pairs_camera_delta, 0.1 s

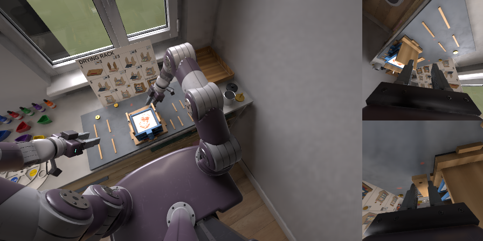R -189 -87 841, -53 67 52, 48 75 -46, 29. L -371 75 586, 23 -8 97, -91 -37 19, 46. Base. Camera 781, 0 -47 -89

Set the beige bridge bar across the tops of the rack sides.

R: position x=-1 y=-36 z=-54 rotation rx=+0.5 ry=-0.2 rz=+0.7 grip=-6 | L: position x=+0 y=+0 z=+0
